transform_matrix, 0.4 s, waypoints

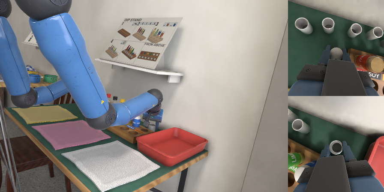R 715 -77 38, 51 33 -80, 55 -84 0, 43. L 641 295 50, 61 6 -79, 9 -100 -1, 36. Base. Camera -108 -700 384, 74 64 -19, 67 -73 15
right matrix: 0.666 0.547 0.508 0.715 0.438 -0.837 0.327 -0.077 0.604 0.005 -0.797 0.038; gripper: 0.043
left matrix: 0.786 0.089 0.612 0.641 0.067 -0.996 0.059 0.295 0.615 -0.005 -0.789 0.050; gripper: 0.036
base: 0.000 0.000 0.000

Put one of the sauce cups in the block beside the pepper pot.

right matrix: 0.665 0.547 0.509 0.715 0.438 -0.837 0.327 -0.077 0.605 0.005 -0.796 0.044; gripper: 0.039
left matrix: 0.785 0.089 0.613 0.640 0.067 -0.996 0.059 0.296 0.616 -0.005 -0.788 0.057; gripper: 0.033
